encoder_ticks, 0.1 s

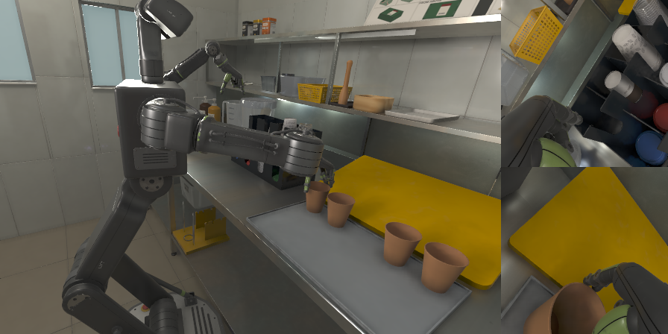R joints 82 28 -93 92 46 -69 57, 581 -91 104, 4 -17 -98, 97 22 0, 96, tips 15 -12 123, 24 105 124, 6 106 125, -10 40 66, -21 39 59. L joints 135 86 -96 105 86 -92 8, 401 471 382, 3 17 -99, -100 9 -1, 69, tips 15 12 123, 15 -101 125, 6 -43 74, -9 -41 66, -21 -39 59. Torso joints 463. Base. Camera 23 -849 512, 33 87 -36, 94 -33 6
2985,2367,994,3091,2576,1259,2693,96,15,-12,123,24,105,124,6,106,125,-10,40,66,-21,39,59,3583,3031,959,3242,3028,1002,2142,69,15,12,123,15,-101,125,6,-43,74,-9,-41,66,-21,-39,59,463,0,0,2048

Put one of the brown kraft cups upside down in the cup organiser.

2986,2367,994,3091,2576,1259,2693,96,15,-7,124,24,102,125,6,103,125,-10,41,66,-21,40,60,3583,3031,959,3242,3028,1002,2142,69,15,12,124,15,-105,124,6,-44,74,-9,-40,65,-21,-39,59,463,0,0,2048
